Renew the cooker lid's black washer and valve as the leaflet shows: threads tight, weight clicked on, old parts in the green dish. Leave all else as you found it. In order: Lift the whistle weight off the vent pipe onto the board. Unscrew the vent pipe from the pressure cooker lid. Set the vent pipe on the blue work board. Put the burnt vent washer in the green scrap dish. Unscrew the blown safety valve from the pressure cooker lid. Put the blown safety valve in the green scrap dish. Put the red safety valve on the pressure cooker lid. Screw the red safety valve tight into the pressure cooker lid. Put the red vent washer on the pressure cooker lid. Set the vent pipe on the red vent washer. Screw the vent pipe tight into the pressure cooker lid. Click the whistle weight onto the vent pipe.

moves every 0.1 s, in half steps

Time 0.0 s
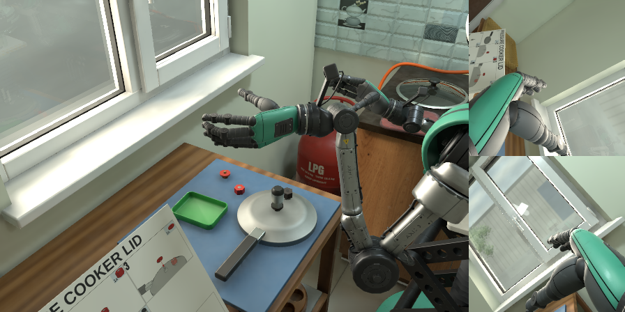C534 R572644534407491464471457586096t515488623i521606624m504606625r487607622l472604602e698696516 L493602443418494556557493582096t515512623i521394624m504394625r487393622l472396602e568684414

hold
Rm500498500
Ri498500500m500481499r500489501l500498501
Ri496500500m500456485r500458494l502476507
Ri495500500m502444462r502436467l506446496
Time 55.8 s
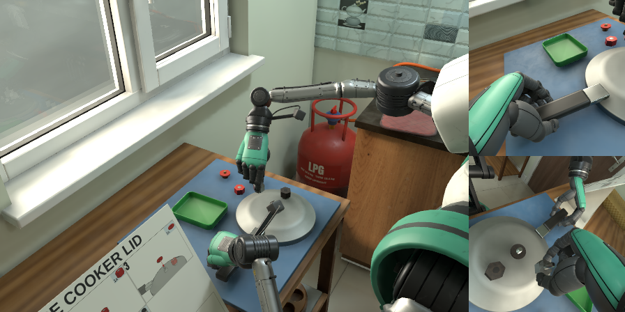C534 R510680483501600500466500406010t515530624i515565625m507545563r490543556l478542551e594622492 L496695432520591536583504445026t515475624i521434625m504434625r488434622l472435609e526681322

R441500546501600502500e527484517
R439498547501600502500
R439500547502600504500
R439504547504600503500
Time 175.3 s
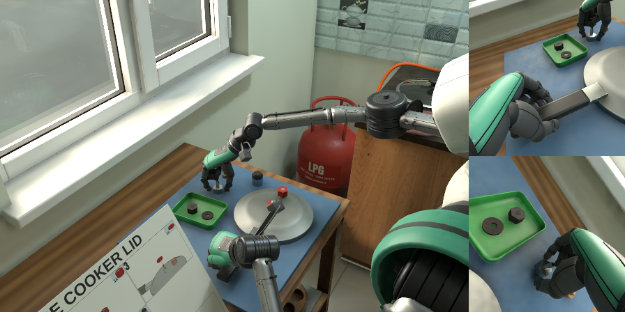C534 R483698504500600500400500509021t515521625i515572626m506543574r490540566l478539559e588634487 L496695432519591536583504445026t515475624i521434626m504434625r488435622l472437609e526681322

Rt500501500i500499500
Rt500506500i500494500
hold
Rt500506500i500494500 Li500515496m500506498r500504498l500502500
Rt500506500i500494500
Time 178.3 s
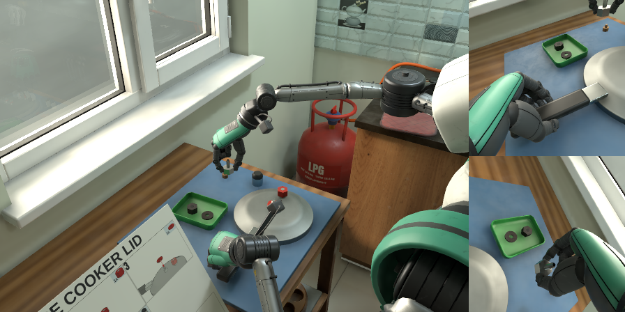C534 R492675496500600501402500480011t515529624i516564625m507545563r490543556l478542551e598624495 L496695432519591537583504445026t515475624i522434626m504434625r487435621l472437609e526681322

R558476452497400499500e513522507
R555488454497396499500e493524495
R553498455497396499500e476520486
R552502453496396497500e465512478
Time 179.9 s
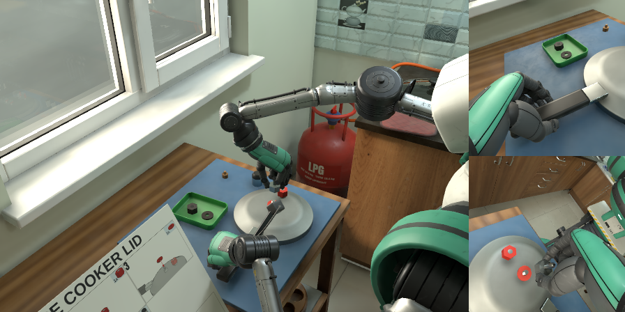C534 R520673473500600500599500490011t515529624i516564625m507545563r490543556l478542551e575613472 L496695432519591537583504445026t515475624i522434626m504434625r487435621l472437609e526681322

R504500498500460500500
hold
hold
R499500498502500499500
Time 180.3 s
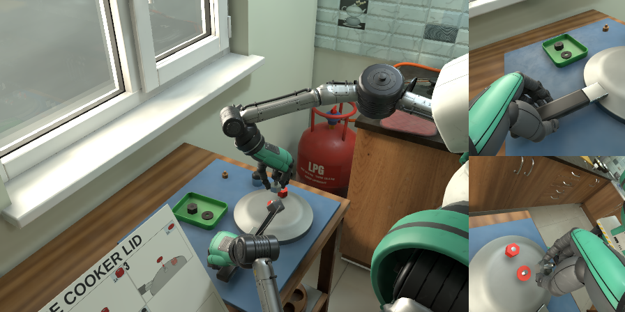C534 R521673473500600500600500501011t515529624i516564625m507545563r490543556l478542551e576612472 L496695432519591536583504445026t515475624i522434626m504434625r487435621l472437609e526681322

hold
hold
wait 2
R499510503
R498518505
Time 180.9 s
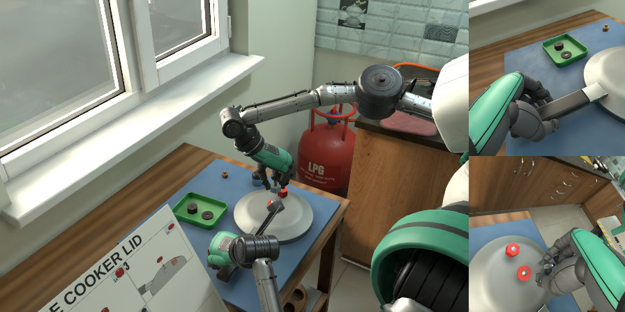C534 R521674473500600500600500502011t515529624i516564625m507545563r490543556l478542551e575612472 L496695432519591536583504445026t515475624i522434626m504434625r487435621l472437609e526681322

R500516504
R501504502501500502500
hold
Rt503520494
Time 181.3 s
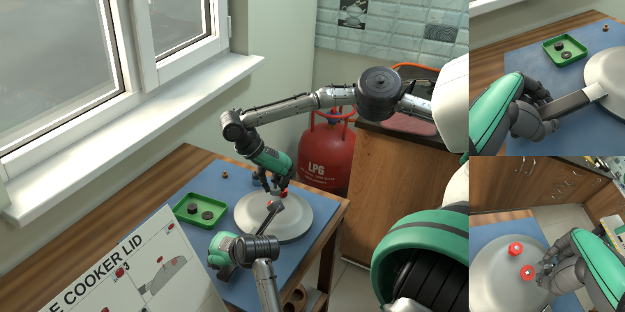C534 R520676473499600501600501502011t515529624i516564625m507545563r490543556l478542551e575613472 L496695432519591536583504445026t515475624i522434626m504434625r487435621l472437609e526681322

hold
Li499517495m501507498r501502500l501503500
R500500500
R499506503498506501500
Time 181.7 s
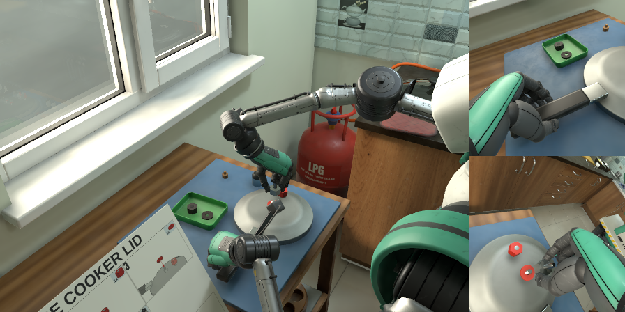C534 R520676473499600501600501502010t516529624i516564625m507545563r490543556l478542551e575613472 L496695432519591536584504445026t515475624i522434626m504434625r488435622l473437609e526681322

R497514506497512499500
R495522507499518498500
R497526506499518498500
R498524505500514500500e499530503
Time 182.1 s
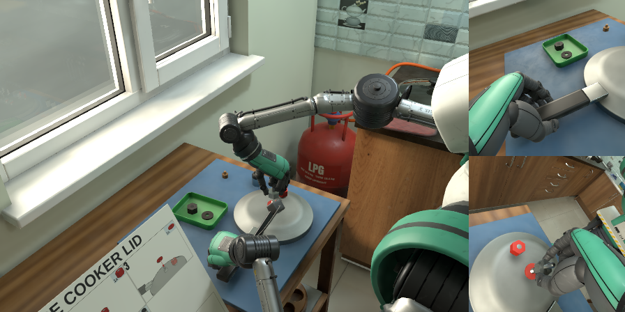C534 R520680474500600500600500491010t516529624i516564625m507545563r490543556l478542551e574618471 L496695432519591536584504445026t515475624i522434626m504434625r488435622l473437609e526681322

R499520503
hold
R500502500
R500500500
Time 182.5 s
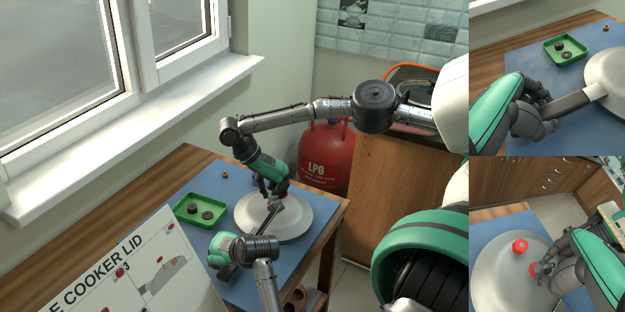C534 R520683475500600500599500488010t516529624i516564625m507545563r490543556l478542551e574621472 L496695432519591536584504445026t515475624i522434626m504434625r488435622l473437609e526681322

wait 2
R500500500
R502502499
R502506499
R501508502
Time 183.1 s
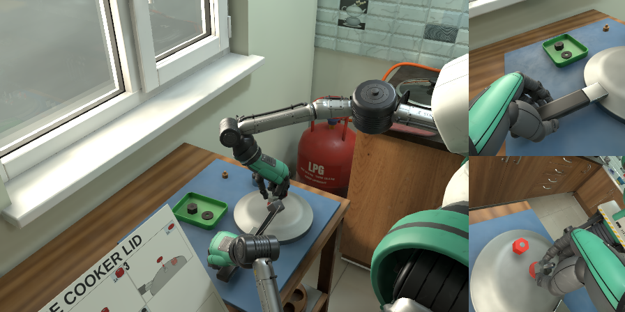C534 R520684475500600500599500488010t516529624i516564625m507545563r490543556l478542551e574621472 L496695432519591536584504445026t515475624i522434626m504434625r488435622l473437609e526681322

R500508500
R500508500e504512503
R500508500
R500506500
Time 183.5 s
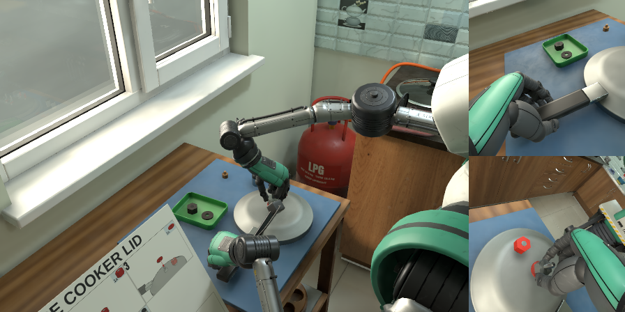C534 R520686475500600500599500488010t516529624i516564625m507545563r490543556l478542551e574623472 L496695432519591536584504445026t515475624i522434626m504434625r488435622l473437609e526681322

R499506498
R500498500
R500498500
hold
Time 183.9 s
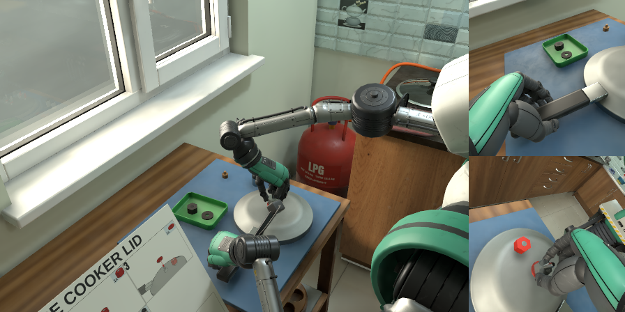C534 R520686475500600500599500488010t516529624i516564625m507545563r490543556l478542551e574623472 L496695432519591536584504445026t515475624i522434626m504434625r488435622l473437609e526681322

hold
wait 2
R499500498500544500500
R499500498500590500500
R500500500500610500500e528512539
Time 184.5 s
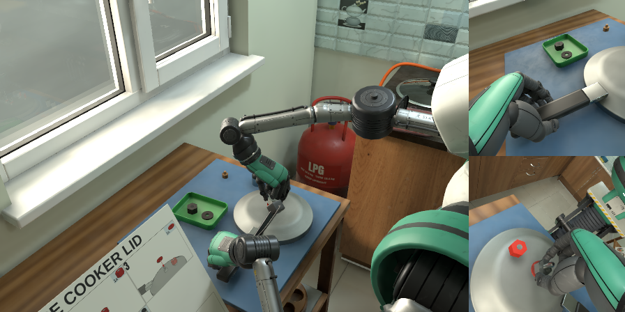C534 R520686475500600500591500459010t516529624i516564625m507545563r490543556l478542551e575626474 L496695432519591536584504445026t515475624i522434626m504434625r488435622l473437609e526681322

R500502500500610500500t500519494
R499500498500610500500
R499500498500612500500e584496579
R501500497498612501500
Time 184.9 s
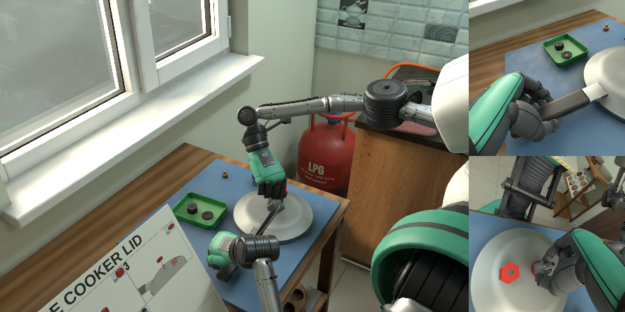C534 R520686475500600500543500410010t516529624i516564625m507545563r490543556l478542551e588626488 L496695432519591536584504445026t515475624i522434626m504434625r488435622l473437609e526681322

R501500497498612501500e600486571
R499502498500610500500
R499502498500610500500e597472545
R499502498501610502500 Lt503469489i498517494r500503499l501504499
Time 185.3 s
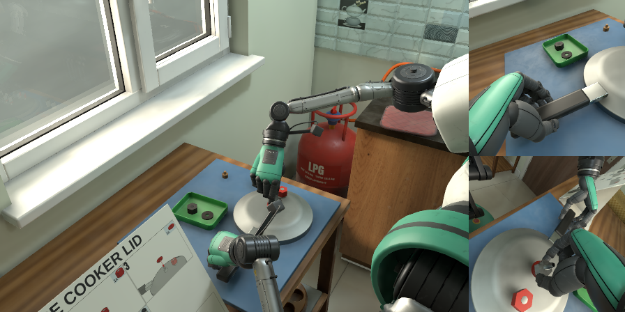C534 R520686475501600500456501410011t515528624i516563625m507545563r490543556l478542551e607622500 L496695432519591536584504445026t515475624i522434626m504434625r488435622l473437609e526681322

R500502500499606503500e570446519
R500502500498592501500
R500502500500576500500t504520494i502482494e513422491
R500502500502568499500
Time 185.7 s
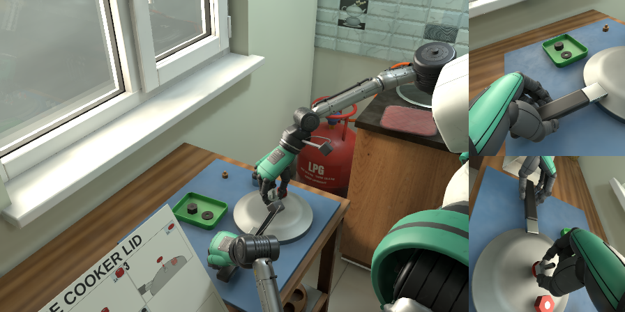C534 R519686474500600499410500456011t513528624i516563625m507545563r490543556l478542551e617609502 L496695432519591536583504445026t515475624i520434626m504434625r488435622l472437609e526681322

R501504502502562499500e472398458
R502504504502558499500e468410454
R504504503502554499500e475444466
R504504503502552499500e487488489
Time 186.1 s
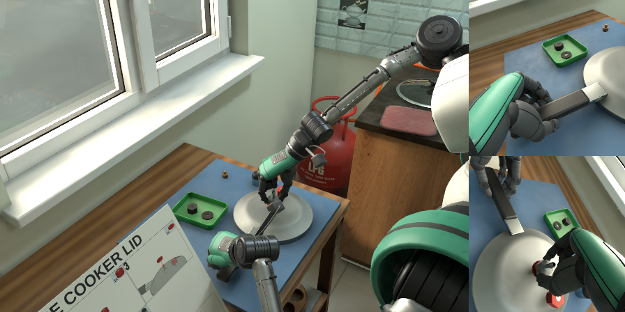C534 R519685474500600499400500497010t514529624i515564625m507545563r490543556l478542551e612592494 L496695432519591537583504445026t515475624i520434626m504434625r488435622l472437609e526681322

R501504502501558497500e498528513
R499504503502580499500e489560522
R498502505504602498500
R498502505504612498500
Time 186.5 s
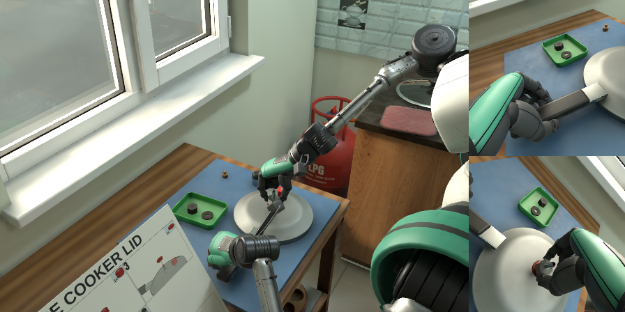C534 R519686475500600498413501549010t515530624i515565625m507545563r490543556l478542551e610599496 L496695432519591536583504445026t515475624i520434626m504434625r488435622l472437609e526681322

R499502503504612498500
R499502503504612498500e415514458
R500502504504614498500e414518451
R499500503503614496500
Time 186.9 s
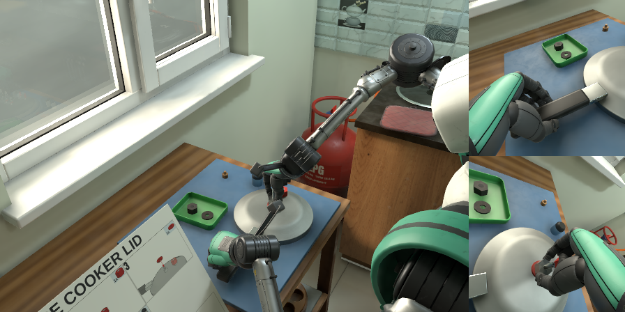C534 R519686475499600498475501597010t516529624i515564625m507545563r490543556l478542551e594602488 L496695432519591536583504445026t515475624i520434626m504434625r488435622l472437609e526681322

R499500503503612496500e430554461
R501502502503612496500e438550458
R503502501501600497500t501513496i502488496
R502500499501560497500t500503499i500497499
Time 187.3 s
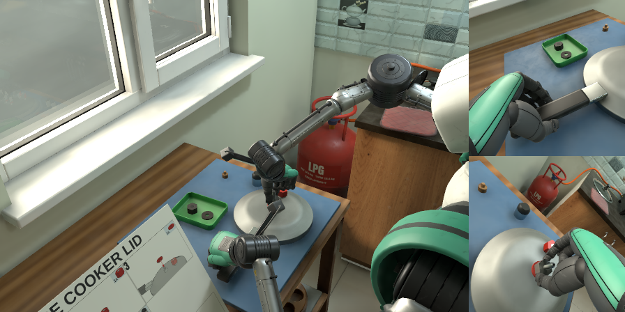C534 R520686475499600499549501587011t516528624i515564625m507545563r490543556l478542551e582611480 L496695432519591536583504445026t515475624i520434626m504434625r488435622l472437609e526681322

Rt500499500i500501500 Ll500503499
Rt501499500i500502500
Rt501499500i500502500
Rt500498500i500503500
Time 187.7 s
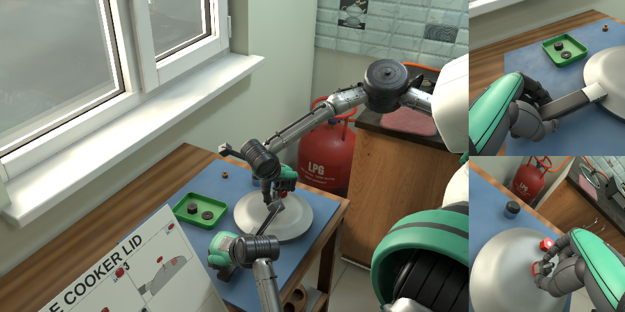C534 R520686475500600499557501582015t516526624i515566625m507545563r490543556l478542551e581612479 L496695432519591536583504445026t515475624i520434626m504434625r488435622l472437609e526681322

Rt500494500i500506500m500499503r500499502l500499501
Ri500506500m500499507r500497503l501497503
Rt499496500m500498507r500499505l500499504
Rt499499500m500499507r500499503l500499503
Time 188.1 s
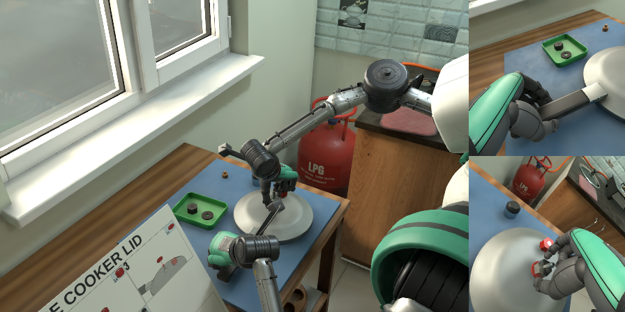C534 R520686475500600499557500582022t515520624i515572625m507543569r490541560l478540554e581612479 L496695432519591536583504445026t515475624i520434626m504434625r488435622l472437609e526681322

Rm500500505r500501505l500501504
Rr500499505l501499504
Rr500499505l501499504
hold
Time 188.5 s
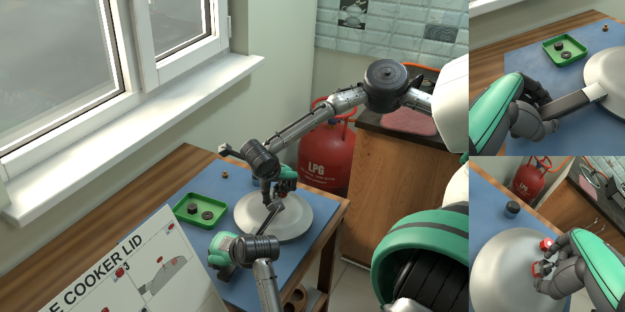C534 R520686475500600499557500582022t515520624i515573625m507543573r490540565l479539559e581612479 L496695432519591536583504445026t515475624i520434626m504434625r488435622l472437609e526681322

Rm500500501
R498500501500488500500
R498500501500448500500e524478519
R500500500500408500500e543462533
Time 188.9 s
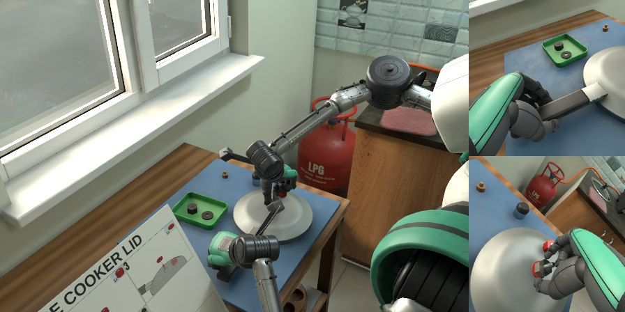C534 R519686475500600500536500593022t515520624i515573625m507543574r490540566l479539559e582610481 L496695432519591537583504445026t515475624i520434626m504434625r488435622l472437609e526681322

R503500501498390501500
R502500499498388501500e570464548
R502498499498388501500
R501498497500388500500e583480548
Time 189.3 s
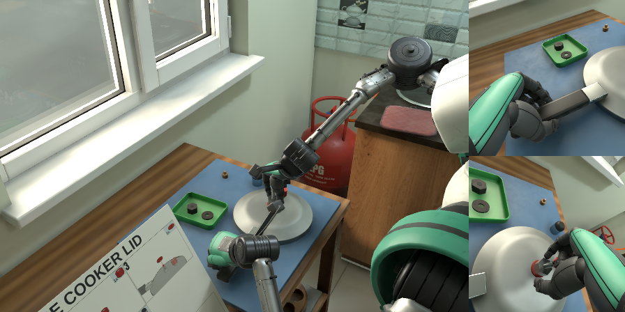C534 R520686475501600499457501590022t515520624i515573625m507543574r490540566l479539559e596603490 L496695432519591537583504445026t515475624i520434626m504434625r488435622l472437609e526681322

R500498500498388501500
R500500500498388501500e583498539
R500500500498388501500
R502500499498394501500e554490516
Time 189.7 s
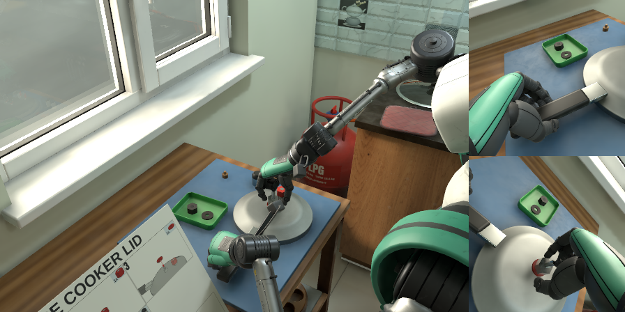C534 R520686475501600500405501531022t515520624i515573625m507543574r490540566l479539559e612603498 L496695432519591536583504445026t515475624i520434626m504434625r488435622l472437609e526681322

R500500500496412502500m499500500
R500498500496430502500
R497498499498438501500m499501501e516538516
R496498497501436502500e520570523
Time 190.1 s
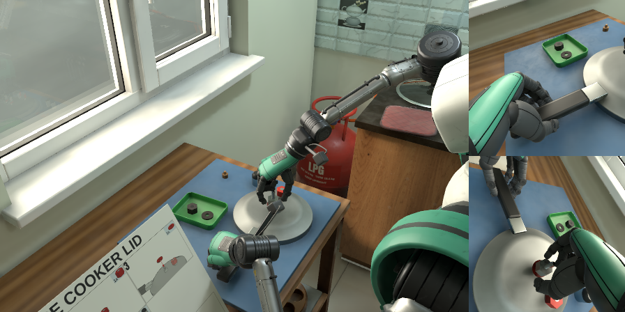C534 R519686475501600499402501480022t515520624i515573625m506543574r490540566l479539559e617604501 L496695432519591537583504445026t515475624i520434626m504434625r488435622l472437609e526681322

R497500499501430502500m500501501e515596524
R501500502498426501500e506602515
R501500502498418501500e486596503
R499498503498404501500
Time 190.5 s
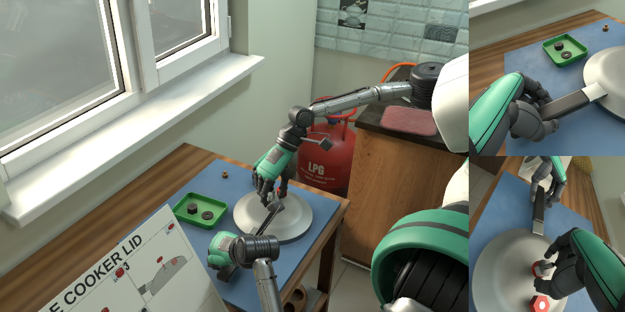C534 R520686475500600500427500431023t515520624i515573625m506544574r490540566l479539559e618624504 L496695432519591536583504445026t515475624i520434626m504434625r488435622l472437609e526681322

R498500501500392500500
R497500499501386502500
R497500499500386500500e395510450 Lt502469489i501516494m500507497r500502500
R499500498500386500500
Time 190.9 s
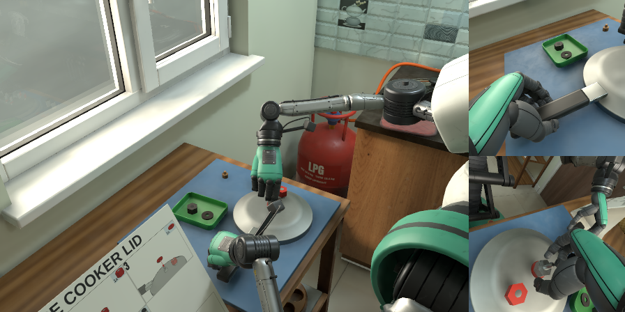C534 R520686475500600499499499400023t515520624i515573625m506544574r490540566l479539559e600631496 L496695432519591536583504445026t515475624i521434625m504434625r488435622l472437609e526681322

R498498501502386499500e393486426
R498498501502386499500
R498496501503386501500
R500498500504388500500e431484424
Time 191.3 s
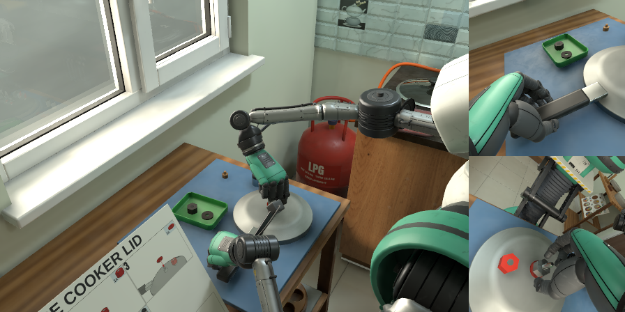C534 R520686474499600497572499430023t515520624i515573625m506544574r490540566l479539559e581630481 L496695432519591536584504445026t515475624i522434625m504434625r488435622l472437609e526681322

R499496503504388500500t500506500i500495500e448466435
R500496504504386500500t500511500i500490500e466458455
R500496504504410500500t500508500i500491500
R500498504506454499500t500505499i500495499m500500499r500500499
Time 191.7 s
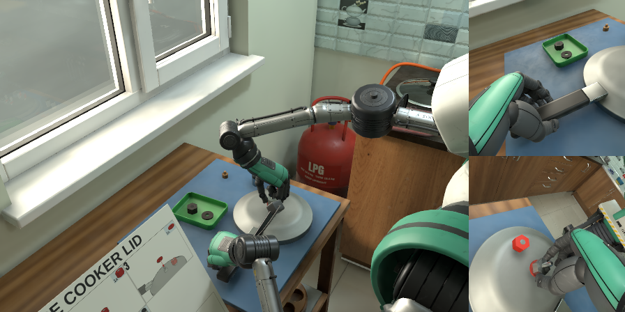C534 R519686474500600498600500492012t515528625i515566626m506544574r490540566l479539559e574623472 L496695432519591536584504445026t515475624i522434625m504434625r488435622l472437609e526681322

R500498504504510500500t501511497i502490497m500500497r500500497l500501498
R499498503503566501500t502518494i503483494l501500497
R499498503502600499500t502518494m500500497r500500497l501500497
R501498502502612499500t503519494i502482494m500500497r500500497l501501498e531510544
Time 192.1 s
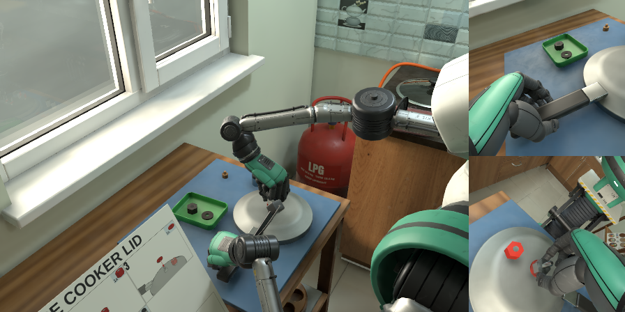C534 R519686474500600499585499447010t514529624i516565625m506544571r490540563l479539556e575626474 L496695432519591536584504445026t515475624i522434625m504434625r488435622l472437609e526681322

R501498502502614499500m500500497r500500497l501500498
R503498501500614500500m500500497r500500497l500500498
R503498501500614500500m500500497r500500497l500500498
R503498501500614500500e601496581
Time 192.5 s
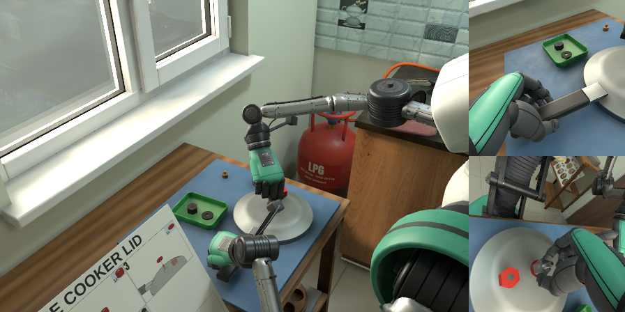C534 R519686475500600500520500402010t514529624i516564625m506544567r490540559l479540554e589627488 L496695432519591536583504445026t515475624i522434625m504434625r488435622l472437609e526681322

R502498499500614500500t504519494m500500497r500501498l500501498 Li499516495r500503499l501504499
R504498498500614500500e610482559
R504498498501614502500t505519494m500500497r500501498l500501498
R503498496501612502500e588458532
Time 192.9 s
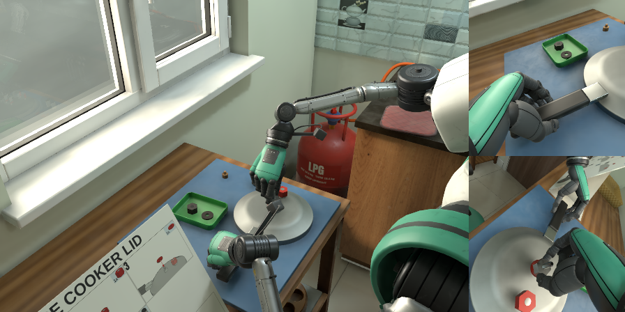C534 R519686475501600501443501418010t514529624i516564625m506544564r490541557l479541552e609624501 L496695432519591536583504445026t515475624i522434625m504434625r487435622l472437609e526681322

R503500496499602503500
R503500496498588501500i502484495m500501499r499501499l500501499e540442506
R503500496498576501500
R503500496500570500500
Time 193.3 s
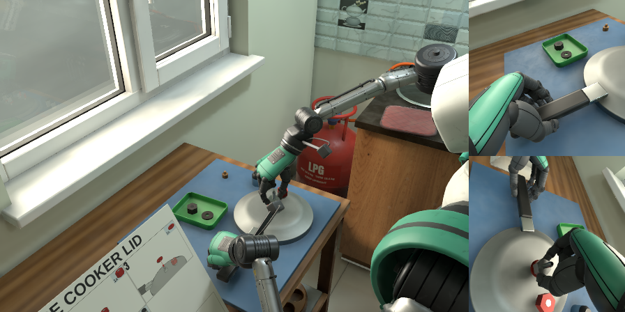C534 R519686475501600499406500466011t514529624i515564625m506545563r490542556l478542551e618613503 L496695432520591536583504445026t515475624i522434625m504434625r487435622l472437609e526681322

R502500495500568500500r500502500e499454489 Le503502501
R502500495500568500500e495480496
R502500495503568501500
R500500496503578501500
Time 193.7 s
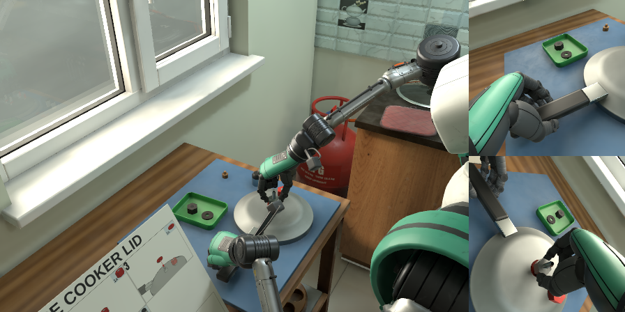C534 R520686475501600499401501514010t514529624i515565625m506545563r490543556l478542551e617607501 L496695432519591536583504445026t515475624i522434625m504434625r487435622l472437609e526682322

R500500496502592499500e456490486
R498500496500604500500
R498500496503610501500e421498468
R496498497503612501500e411500458
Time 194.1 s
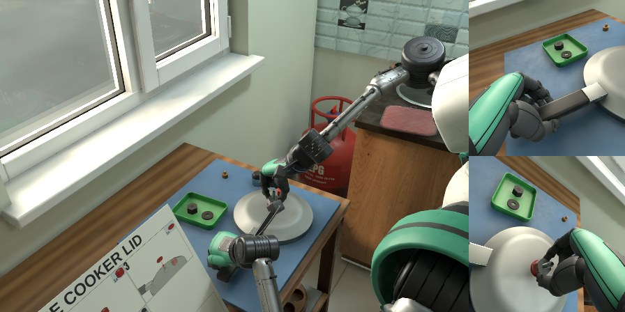C534 R520686475500600499437501577010t514529624i515565625m506545563r490543556l478542551e606606497 L496695432519591536583504445026t515475624i521434625m504434625r487435622l472437609e526681322

R496498497502612499500
R496498497502612499500e412516448
R499498498504614498500
R499498498504614498500e427530446
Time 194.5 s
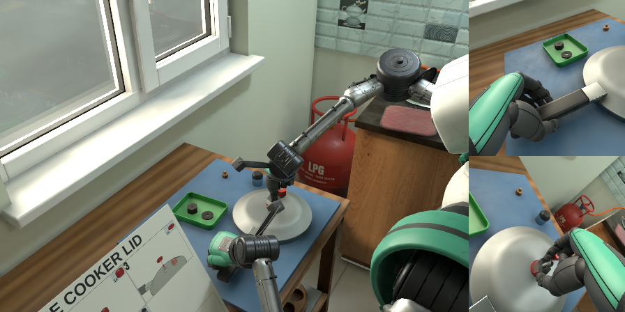C534 R520686475500600499512501599010t515529624i515565625m506545563r490543556l478542551e590609487 L496695432519591536584504445026t515475624i521434625m504434625r487435622l472437608e526682322

R499498498502612499500t505518495
R499498498502584499500t502509498i501492498
R499498498502542499500t499500500i500499500
Rt498499500i500501500
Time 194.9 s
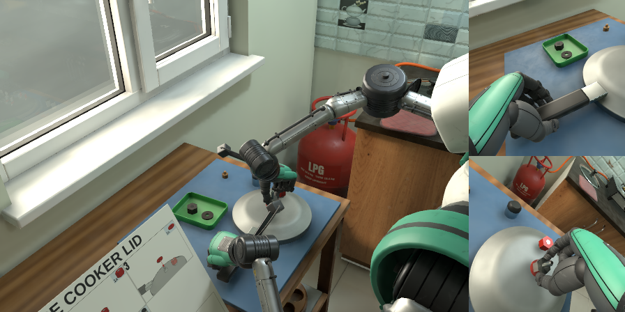C534 R519686475500600500557500582012t515529624i515566625m506545563r490543556l478542551e581615480 L496695432519591536584504445026t515475624i521434625m504434625r487435622l472437608e526681322

Rt499498500i500501500
Rt499498500i500502500
Rt500497500i500503500
Rt500494500i500506500m500499505r500500503l500499501
Ri500504500m500499506r500498506l501498505
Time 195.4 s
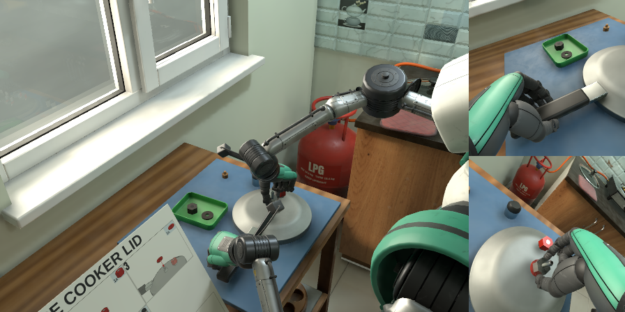C534 R519686475500600500557500582018t515525624i515570625m506545564r490543557l478542551e581615480 L496695432519591536584504445026t515475624i521434625m504434625r487435622l472437608e526681322

Rm500500506r500499504l500498504
Rm500500506r500498505l501499506
Rm500499505r500498503
Rm500500502r500498503l501499504
